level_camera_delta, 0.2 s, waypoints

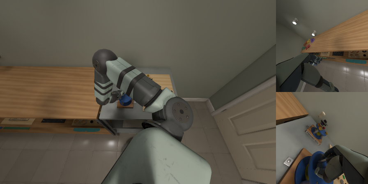R -134 644 408, 10 99 10, 25 -12 96, 0, tips 14 29 90, 16 45 92, 5 38 53, -8 36 47. L -532 313 -29, 0 100 0, 81 0 -59, 81, tips 13 10 103, 18 -89 104, 3 -89 105, -11 -90 102. Base. Head -54 55. Camera 734, 0 82 57, 100 0 0

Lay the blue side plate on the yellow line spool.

R500500500500500500501t500504498i501496498r500500500 L500500500500500500500 B500500500 E503499
